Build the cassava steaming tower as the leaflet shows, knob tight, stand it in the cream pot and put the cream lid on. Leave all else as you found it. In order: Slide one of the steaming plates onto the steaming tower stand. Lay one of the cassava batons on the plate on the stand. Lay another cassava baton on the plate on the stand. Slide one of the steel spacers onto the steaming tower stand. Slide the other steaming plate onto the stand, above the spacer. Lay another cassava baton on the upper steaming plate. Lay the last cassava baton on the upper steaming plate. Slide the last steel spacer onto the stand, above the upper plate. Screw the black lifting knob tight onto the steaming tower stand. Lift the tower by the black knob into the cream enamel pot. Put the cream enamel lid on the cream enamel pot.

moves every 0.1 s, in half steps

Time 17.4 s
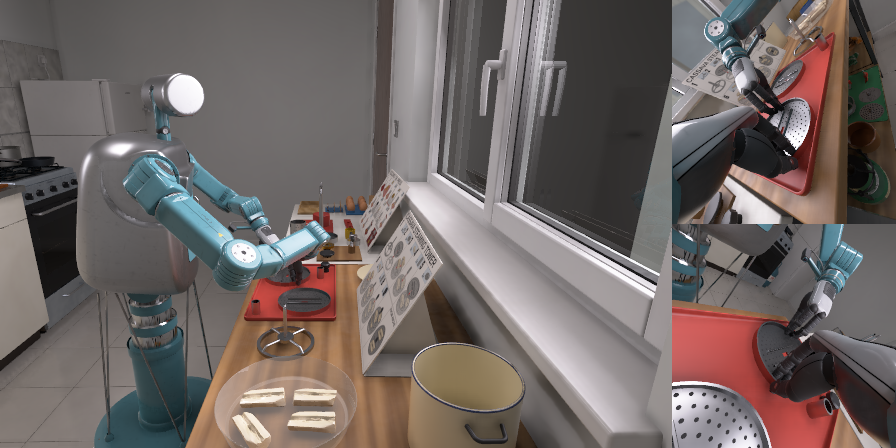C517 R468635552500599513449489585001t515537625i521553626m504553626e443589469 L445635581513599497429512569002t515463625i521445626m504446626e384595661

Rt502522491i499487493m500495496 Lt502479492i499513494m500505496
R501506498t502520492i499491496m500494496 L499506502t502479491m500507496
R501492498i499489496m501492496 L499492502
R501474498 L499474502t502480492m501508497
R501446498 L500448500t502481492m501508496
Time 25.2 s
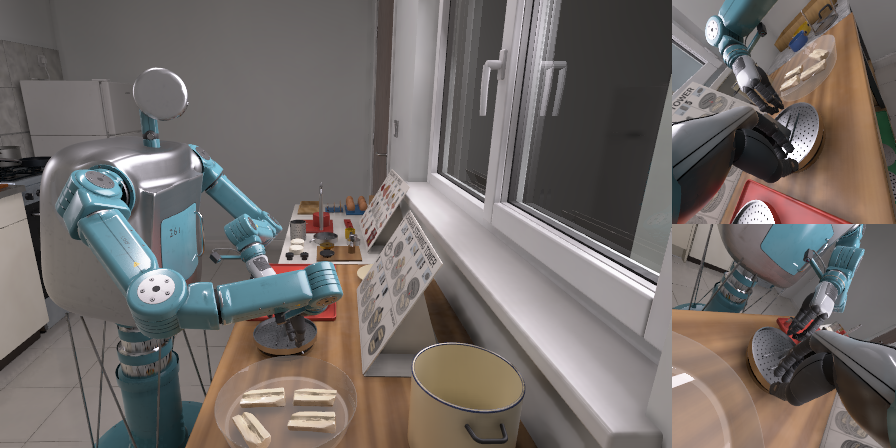C517 R478624452499599511455490588014t515533624i521561625m504561625e427580406 L458624484511599495433511573014t515468624i521439625m503438625e440599575

R491454447493516508500t500482500i500517500m500515500 L578462521491502495500i500487500m501487500
R487478417491526511500i500513500m500513500 L594472526490502494500
R485494402489532515500 L600476531490502494500
R481502400489532515500 L597474537488504493500
R484510403489530515500 L588472552487504490500
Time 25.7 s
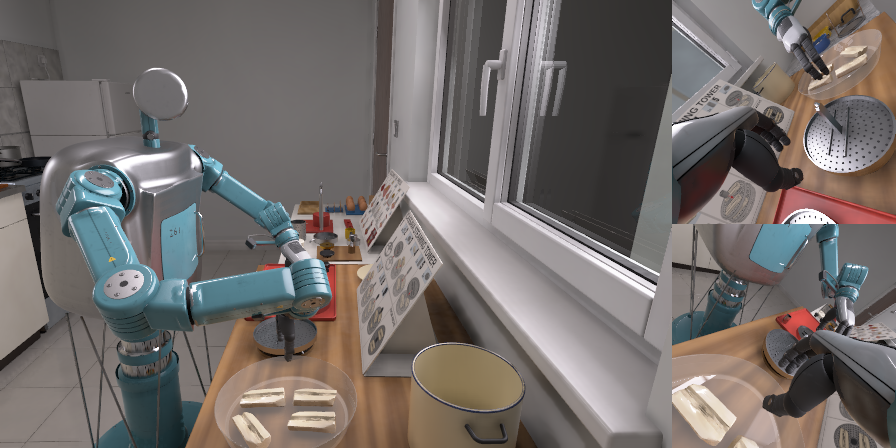C517 R474618431491599505476493597049t515515624i521579625m504579625e419574395 L482616491516598486435521573039t515480624i521426625m504425625e445592585

R485520413490526513500 L573470569487504490500e497470574
R491526439492518509500 L547470587487504490500e483472591
R494526467495510504500 L523472598487502490500e467474603
R496520486 L499474603486502492500
R499510493499502502500 L485476604488504493500
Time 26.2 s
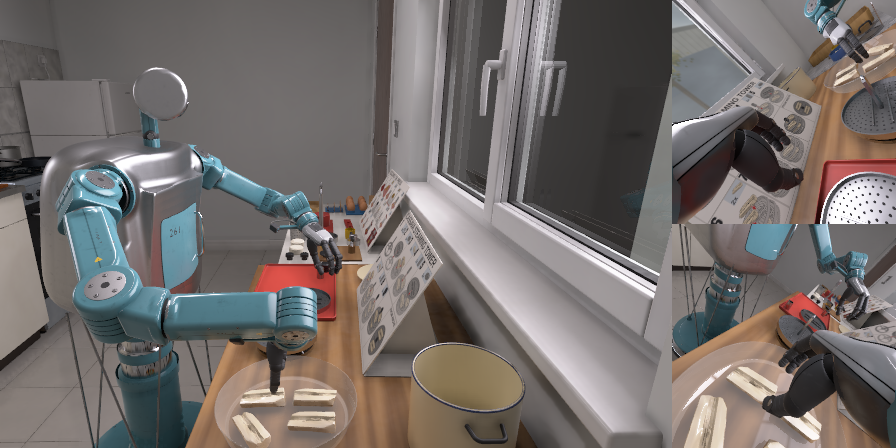C517 R472623417485599501491497600050t515515624i521579625m504579625e415573392 L493608514523594474440535572040t515480624i521426625m504425625e439585609

L477478602490504494500
R500502500 L476480595491502495500
L481484570493502496500
L488490546495502497500
L495496525
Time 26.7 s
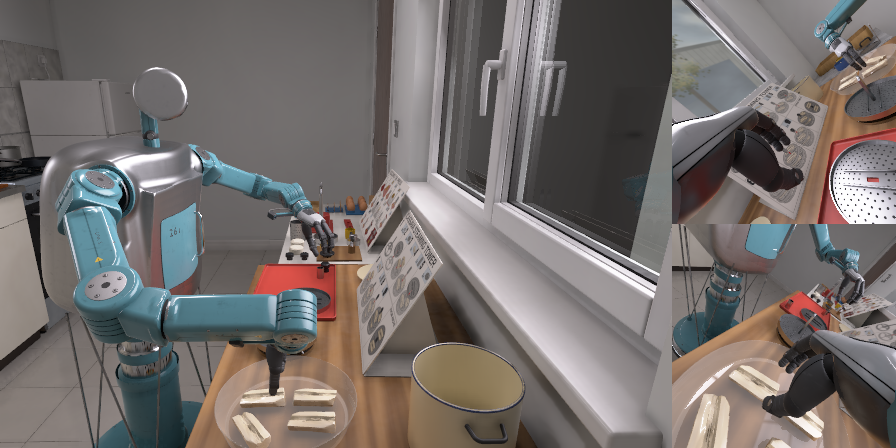C517 R471624417484599501492497600050t515515624i521579625m504579625e415574392 L488603533527590467443543570040t515480624i521426625m504425625e424575630

L498500512
hold
L499500502
hold
hold
hold
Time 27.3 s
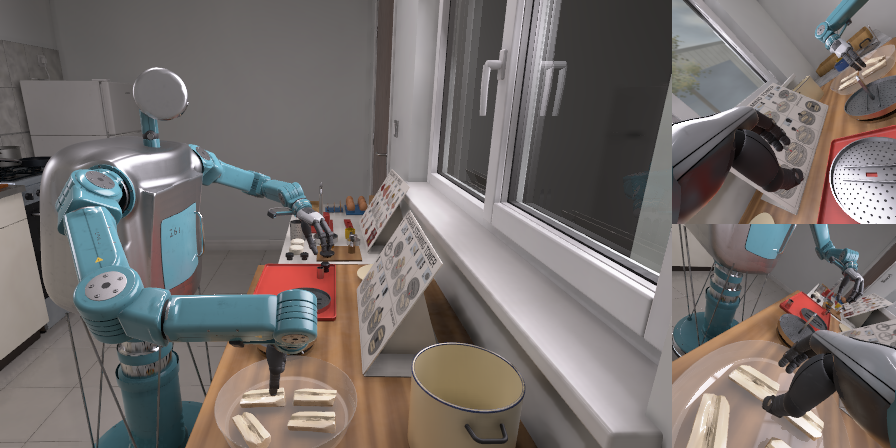C517 R471624417484599501492497600050t515515624i521579625m504579625e415574392 L487603536527590466444544570040t515480624i521426625m504425625e423574631

R498516499
R496532500
R493540501
R493538501
R495534502
